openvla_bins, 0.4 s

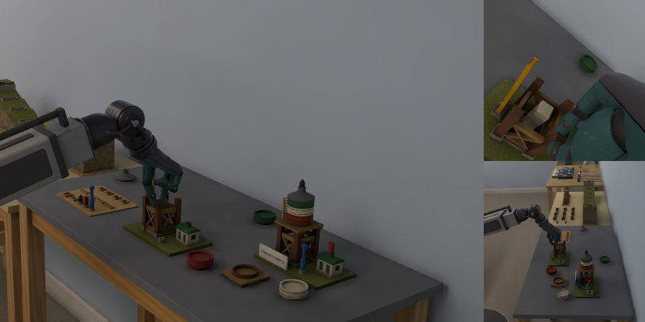R -190 89 1709, -10 96 26, 80 -8 60, 0, tips 15 36 123, 17 57 121, 7 33 70, -8 29 64, -17 31 57. Base. Camera 678, 5 -96 -28

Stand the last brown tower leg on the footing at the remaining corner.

128 133 130 128 128 128 0 128 123 130 127 133 129 128 128 133 128 128 131 128 128 132 128 128 128
